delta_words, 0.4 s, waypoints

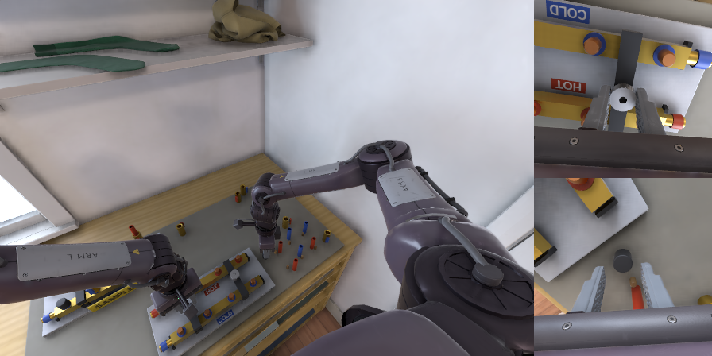R -3 701 408, 0 100 0, -7 0 100, 40. L -227 685 226, 0 100 0, -78 0 -63, 27. Base. Camera 765, 0 67 74, 100 0 0

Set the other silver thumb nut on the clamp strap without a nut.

R left 1 L down 2 away 1 tipaway 0 open 12 B500500500
